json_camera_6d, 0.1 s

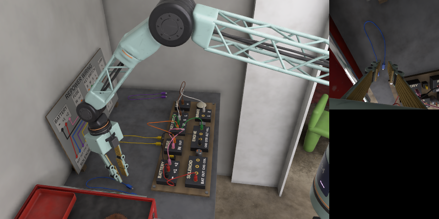R -189 276 1229, 24 84 49, 57 -53 63, 29. Base. Camera 1027, -6 -79 -61
{"arm": {"position": [-0.189, 0.276, 1.229], "rotation": [-0.784, -0.126, 0.607, 0.571, -0.529, 0.628], "gripper": 0.029}, "base": [0.000, 0.000, 0.000]}

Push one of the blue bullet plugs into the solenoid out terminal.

{"arm": {"position": [-0.185, 0.279, 1.230], "rotation": [-0.784, -0.126, 0.607, 0.571, -0.529, 0.627], "gripper": 0.029}, "base": [0.000, 0.000, 0.000]}
